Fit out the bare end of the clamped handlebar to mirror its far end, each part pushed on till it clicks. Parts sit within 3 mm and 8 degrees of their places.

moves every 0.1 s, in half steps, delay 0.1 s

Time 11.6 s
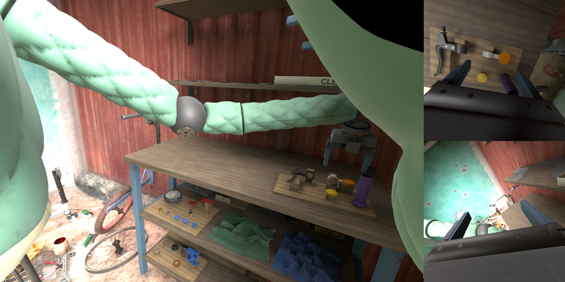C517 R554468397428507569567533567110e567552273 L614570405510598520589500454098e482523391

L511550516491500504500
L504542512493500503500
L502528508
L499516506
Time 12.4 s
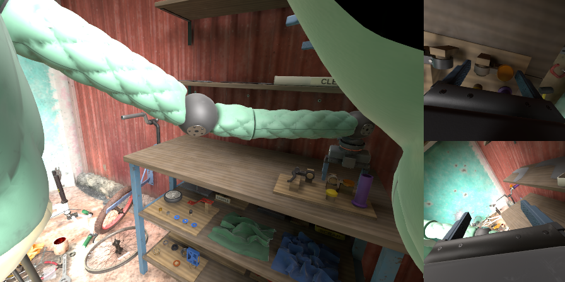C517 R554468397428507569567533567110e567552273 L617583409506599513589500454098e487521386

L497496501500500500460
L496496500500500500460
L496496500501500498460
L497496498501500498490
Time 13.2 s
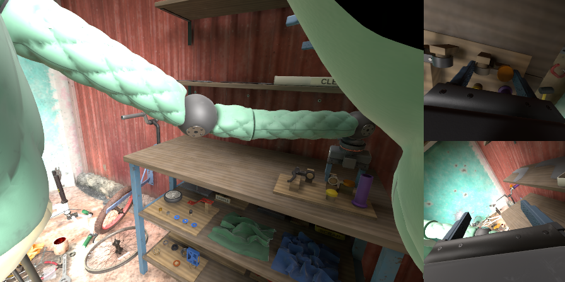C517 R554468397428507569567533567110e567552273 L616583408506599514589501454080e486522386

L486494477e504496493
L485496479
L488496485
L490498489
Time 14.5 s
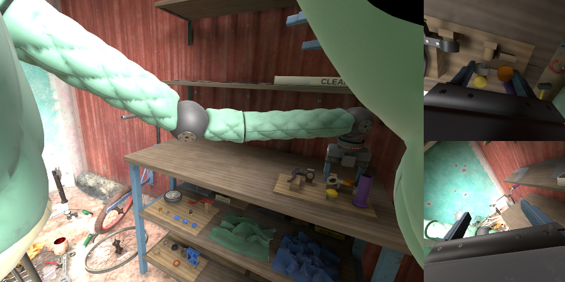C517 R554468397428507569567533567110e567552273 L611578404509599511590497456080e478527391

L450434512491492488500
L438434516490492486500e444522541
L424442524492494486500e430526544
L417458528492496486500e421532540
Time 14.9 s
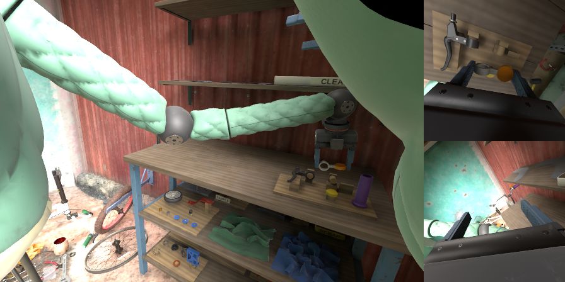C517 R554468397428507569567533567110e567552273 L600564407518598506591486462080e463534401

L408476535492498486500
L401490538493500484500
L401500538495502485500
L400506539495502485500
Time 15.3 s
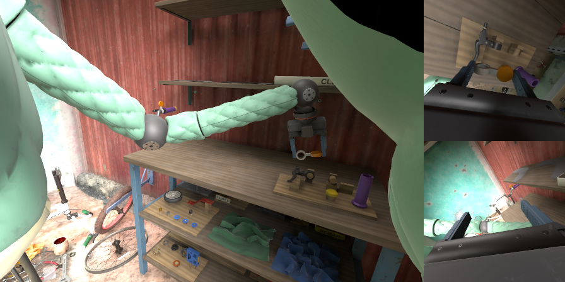C517 R554468397428507569567533567110e567552273 L580560414529596502589473464080e440544408

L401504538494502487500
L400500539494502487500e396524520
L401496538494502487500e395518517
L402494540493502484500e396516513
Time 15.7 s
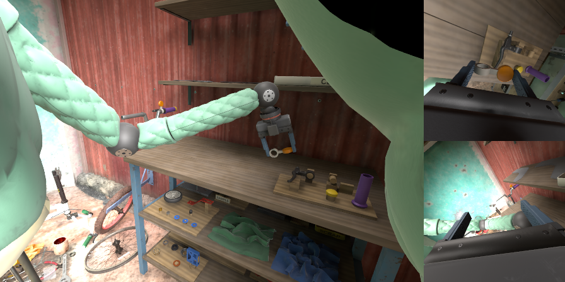C517 R554468397428507569567533567110e567552273 L559561422539592498586463464080e415550412

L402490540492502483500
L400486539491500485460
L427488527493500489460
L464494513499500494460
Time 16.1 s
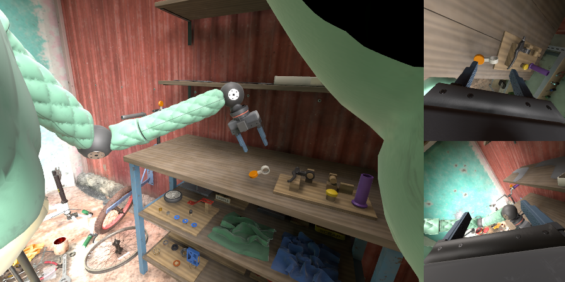C517 R554468398428507569567533567110e567552273 L538559431549587492580451466052e393553413

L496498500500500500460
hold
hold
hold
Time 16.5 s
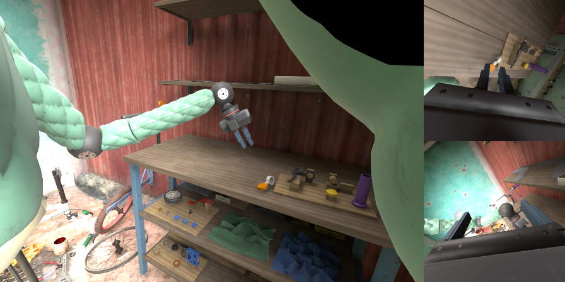C517 R554469398428507569567533567110e567552273 L537559432550586492580450466000e392553413

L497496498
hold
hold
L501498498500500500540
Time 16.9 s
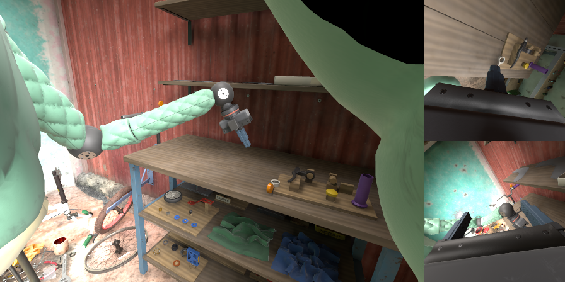C517 R553468398428507569567533567110e567552273 L536559432550586492580450466000e392553413

L502500497497498501540
L501502494492494502540
L501504494487490502540
L503508492483486504540
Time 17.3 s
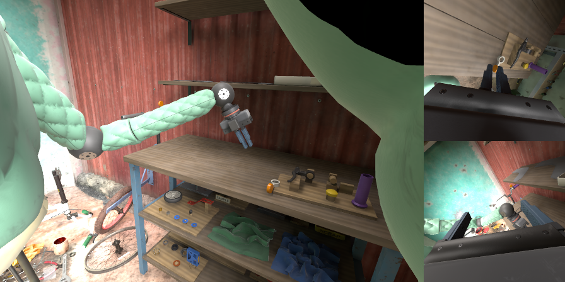C517 R554468398428507569567533567110e567552273 L537559431550586490581450471032e393554412

L505512492478482505540
L509512489474478505537
L507514488474478505500
L507516488472478506500
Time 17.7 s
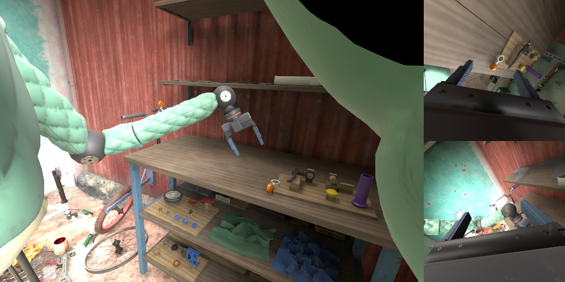C517 R554468398428507569567533567110e567552273 L539563429549585481586449492098e397557408

L507514488472478506500
L507514488471476505500
L507514488472478506500
L507514488472478506500
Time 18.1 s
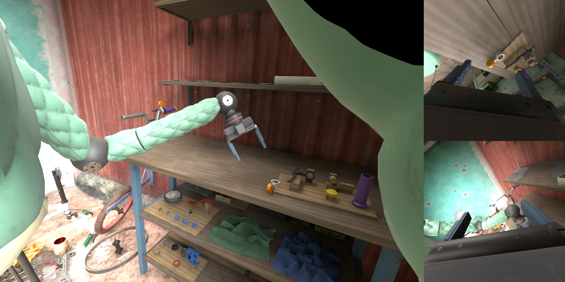C517 R554468398428507569567533567110e567552273 L540566427549582472587454517098e401561402

L510514487471476505500
L510516487471476505500
L509514489474478505500
L509514489474478505500
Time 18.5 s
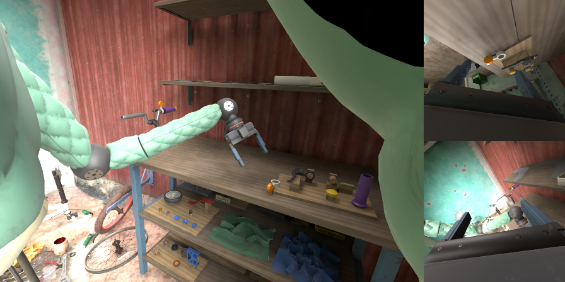C517 R554468398428507569567533567110e567552273 L543570425551578463584465541098e404565396

L509516489471476505500
L510514487472478506500
L509514489472478506500
L510516487472478506500
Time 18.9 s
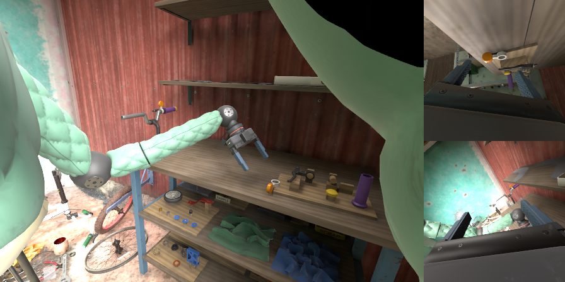C517 R554468398428507569567533567110e567552273 L545574423554571456577479561098e408569389

L509516489474478505500
L510512492479482503500
L507508493483486504500
L503504495489490503500
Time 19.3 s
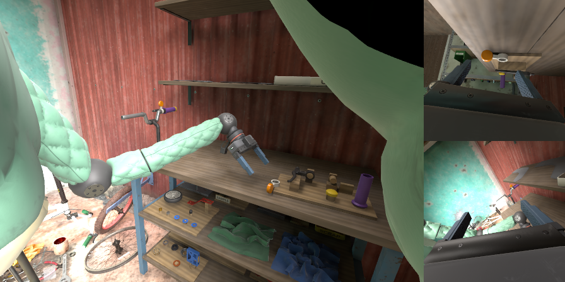C517 R554468397428507569567533567110e567552273 L548577421559565452567494574098e410572384

L500502496493494500500
hold
L498498499
L500498500500500500500
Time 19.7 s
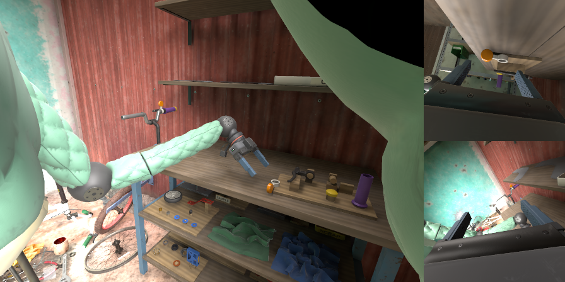C517 R554468397428507569567533567110e567552273 L548578420560563451564498577098e410573382

hold
L498496499
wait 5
L499500497
L503502495
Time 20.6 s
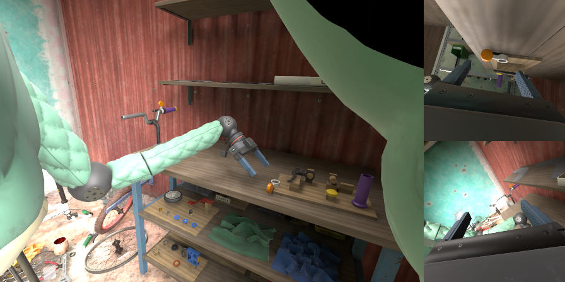C517 R554468398428507569567533567110e567552273 L548578420560563451564498577098e411573382

L509510489
L518518483
L524526477503500499500
L527528475
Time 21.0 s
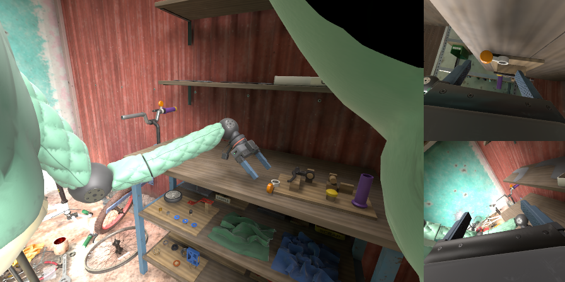C517 R554468398428507569567533567110e567552273 L551582418560563451564498576098e413573380

L525524478
L522520480
L517516484
L513514487
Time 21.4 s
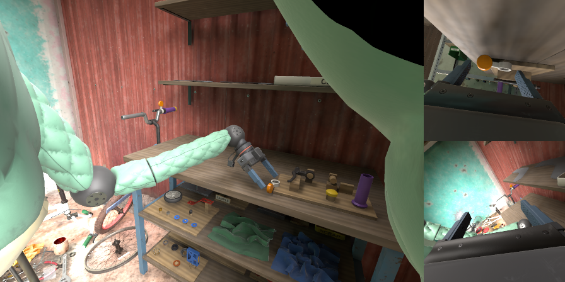C517 R554468397428507569567533567110e567552273 L557588413560564452564497576098e416574377

L507508493
L503502495
L499498497
L498498499500498500460
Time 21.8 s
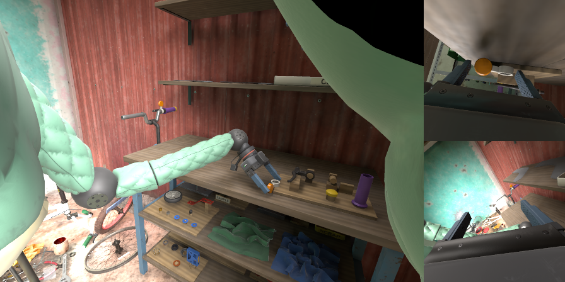C517 R554468397428507569567533567110e567552273 L559590412560564452564497576098e417574376

L497498501500498500460
L497498501500500500460
L497498501500500500460
L498498499500500500490
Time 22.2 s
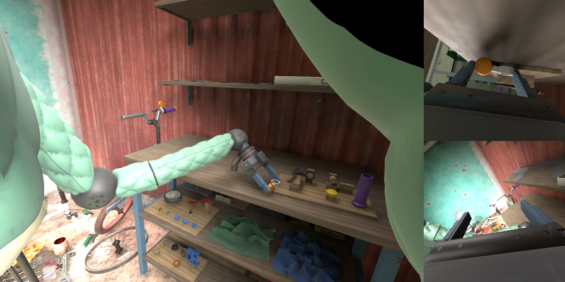C517 R554468397428507569567533567110e567552273 L559590412560564452564497577080e417574376

L498498499500500500490
L498498499500500500490
L497494498
L497488498
L497474501
L497464501
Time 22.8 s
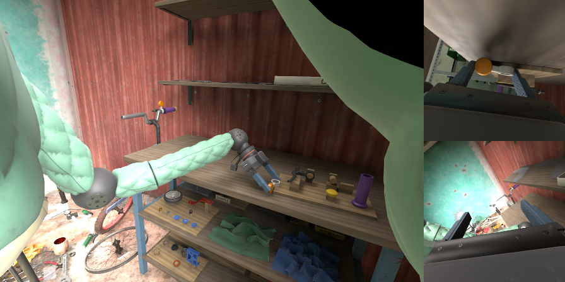C517 R554468397428507569567533567110e567552273 L559588411560564452564497577080e417574376

L497460501
L498462499
L498472499
L498484499
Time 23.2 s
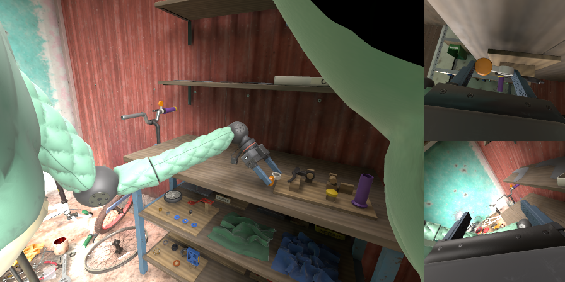C517 R554468397428507569567533567110e567552273 L559581412560564452564497577080e418573378

hold
hold
L497496498
hold
L497496501
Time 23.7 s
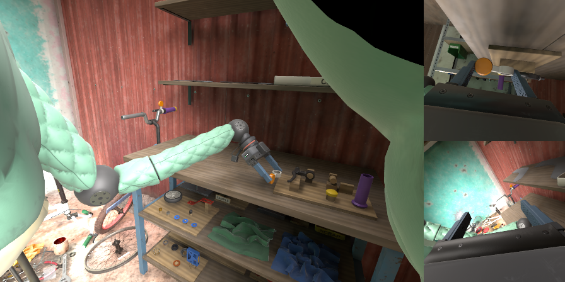C517 R554468397428507569567533567110e567552273 L559580412560564452564497577080e418573378

L494496501502500501500
L491496504503500502500
L481496507508502503500
L470494514513502506500
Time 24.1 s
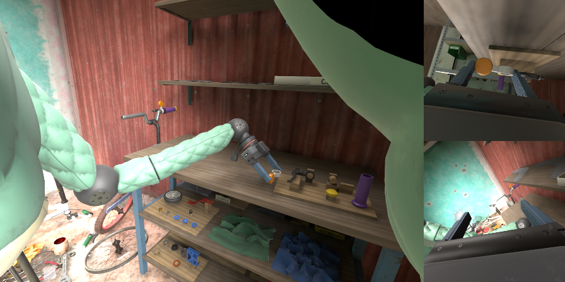C517 R554468397428507569567533567110e567552273 L558580412560565453564497577080e416573379

L453490523519504507500
L440488529525506509500
L431488532530508512500
L427486535532510513500
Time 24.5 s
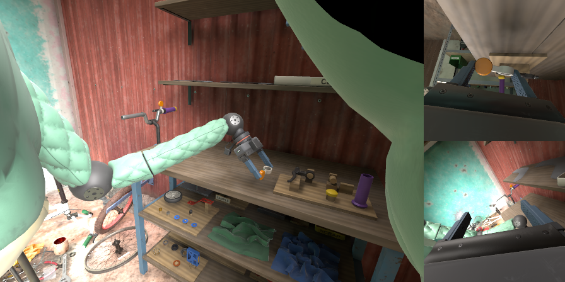C517 R554468397428507569567533567110e567552273 L547578417554576463567488573080e407571386

L425484538530512512500e447474554
L427484535531514510500
L426484536531516510500
L428484533530518512500
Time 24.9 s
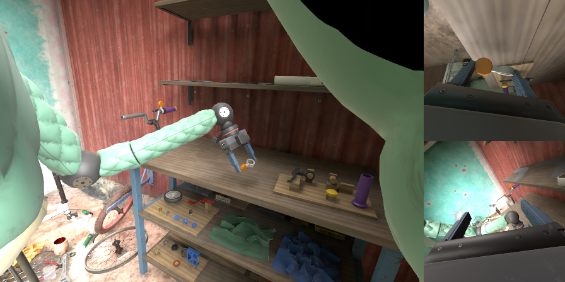C517 R554468398428507569567533567110e567552273 L532575425544587478575477562080e393566396

L428482536529518511500
L429482534530518509500
L429482534530520509500
L432484533529520511500
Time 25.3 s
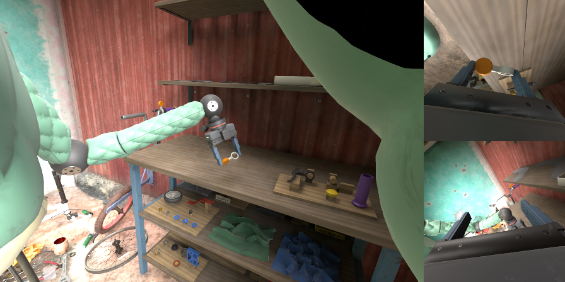C517 R554468398428507569567533567110e567552273 L516572433536593494584471545080e379560405

L429482534528520512500
L432482533528520512500
L432482533528520512500e445454536
L432484533528522512500
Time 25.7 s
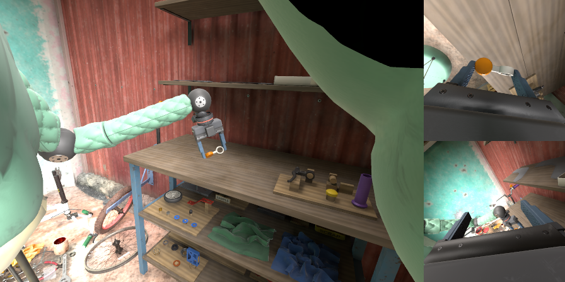C517 R554468398428507569567533567110e567552273 L503570440528596507591471528080e369553410

L432482533527522514500
L433482532527522514500
L435482533525522516500
L433482532524522518500
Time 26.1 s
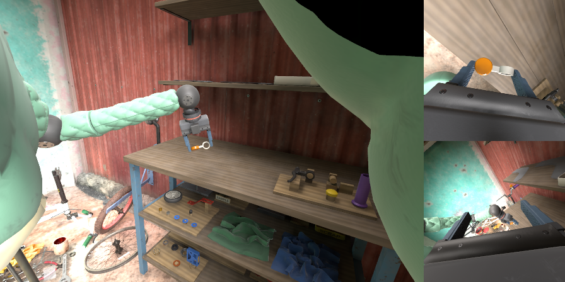C517 R553468398428507569567533567110e567552273 L488567447521595522597476507080e355543416

L436484531523520516500
L435482533524522518500
L433482532523522519500
L434482530522520521500e456448518
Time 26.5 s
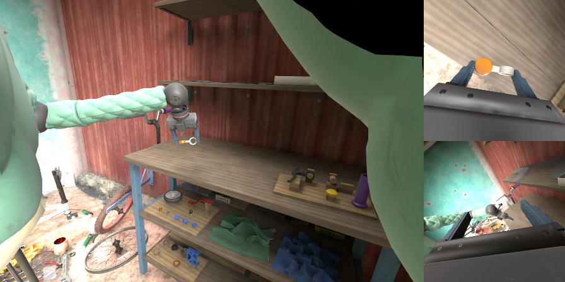C517 R553468398428507569567533567110e567552273 L472563456514591538599492485080e339529421

L433482532523518524500e458446519
L434484530521518523500
L435484528520518524500
L433484529521518527500
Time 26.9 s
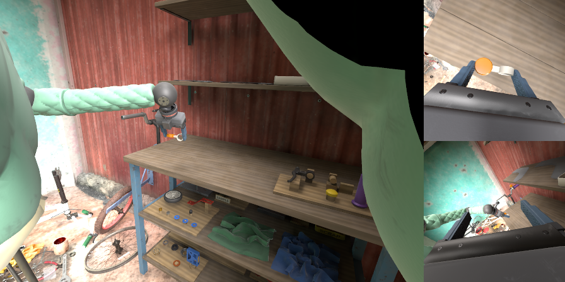C517 R553468398428507569567533567110e567552273 L458560463505586551595512471080e328517424

L434482527521516527500
L434482527519514526500
L434482527518512528500
L431484528519510530500
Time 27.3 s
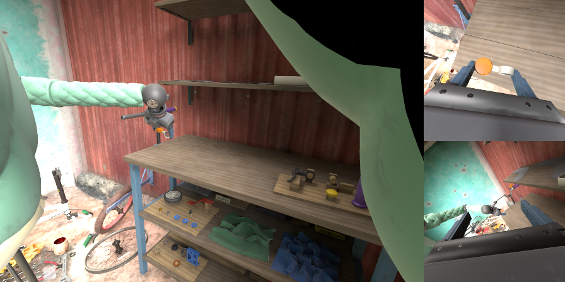C517 R553468398428507569567533567110e567552273 L443557470495577564586535464080e319506424

L432484526519508530500
L432484526518508532500
L433482524518508532500
L434482523518506532500
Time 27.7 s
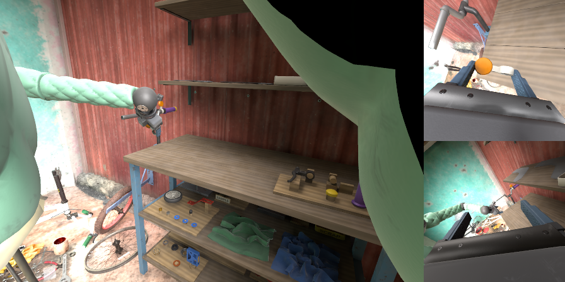C517 R553468398428507569567533567110e567552273 L429555476484565574573559464080e313497423

L434482523519504533500
L435484521518502532500
L434482523517502534500
L437484522517502534500e488476500
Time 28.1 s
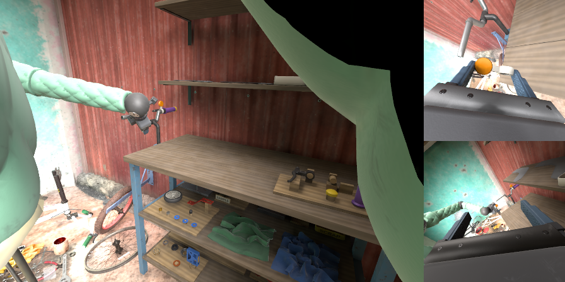C517 R553468398428507569567533567110e567552273 L414551482472550582555579471080e308490422

L435482525519502533500
L438482525518502532500
L436482526518502532500
L437480529518504532500
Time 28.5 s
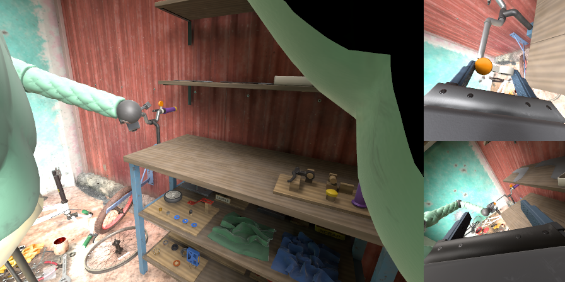C517 R553468398428507569567533567110e567552273 L400549488463530588533593482080e304484421

L438480532518504532500
L440482536519504530500
L450484535517504525500
L457484535513506520500
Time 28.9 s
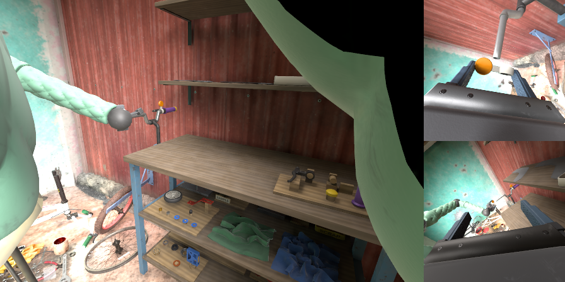C517 R553468398428507569567533567110e567552273 L387545496462509592510599494080e300478419

L470486529508506514500
L481488519505504508500
L490492513504502505500
L496496507502502504500
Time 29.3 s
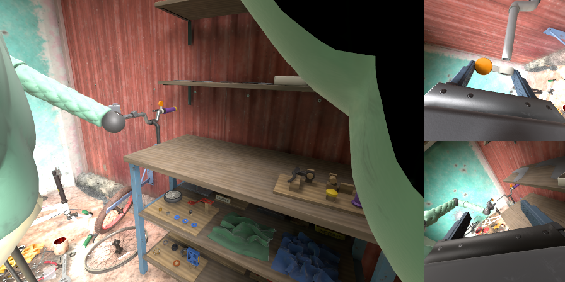C517 R553468398428507569567533567110e567552273 L381543502464501593500600500080e299475419

L498496503
hold
hold
hold
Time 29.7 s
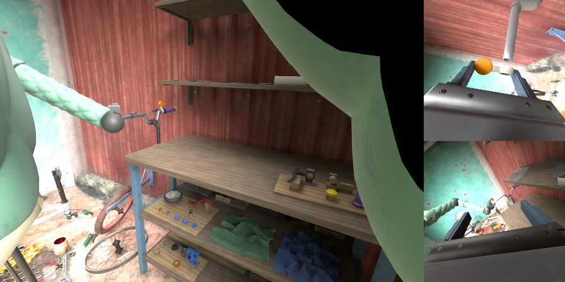C517 R553468398428507569567533567110e567552273 L381543503465500594499600500080e298475419

hold
hold
L503496495
hold
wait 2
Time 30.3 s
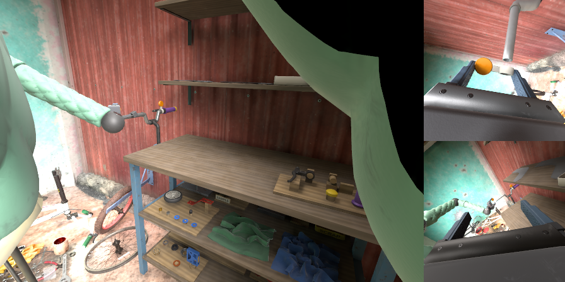C517 R553468398428507569567533567110e567552273 L381543503465500594499600500080e299475419

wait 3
L503494499
L504494505
L505496510
L509496512
L510496514
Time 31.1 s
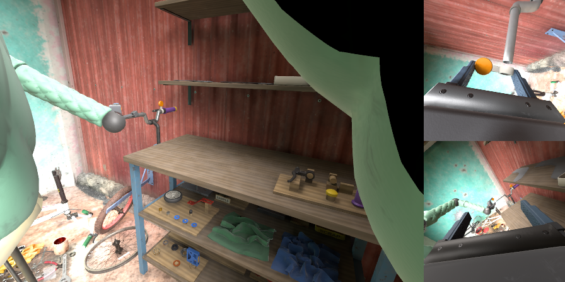C517 R553468398428507569567533567110e567552273 L382543505465500594499600500080e300477419

L507494511
L505494508500502500500
L505496503
hold
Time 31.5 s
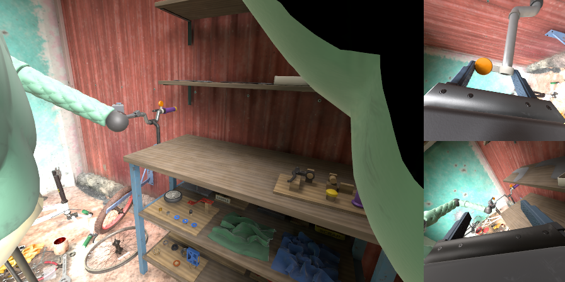C517 R553468398428507569567533567110e567552273 L384543508466500594499600500080e300478420

L501496498
hold
hold
L503496499
L504496505
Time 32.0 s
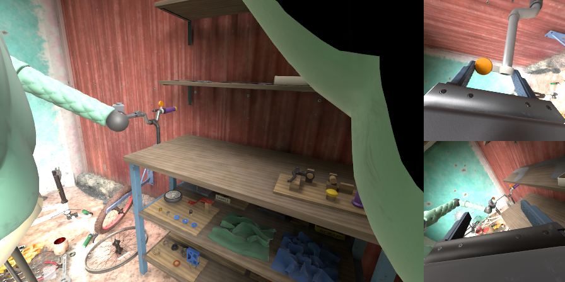C517 R553468398428507569567533567110e567552273 L384543508466500594499600500080e300478420

L511496516
L518496528
L525496539
L528494546
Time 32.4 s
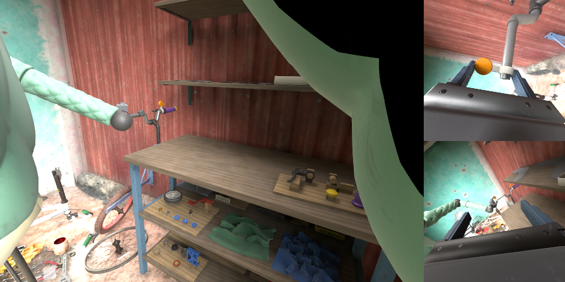C517 R553468398428507569567533567110e567552273 L388543514466500594499600500080e303482421

L532494548
L530496550e539538520
L530496550
L531494545
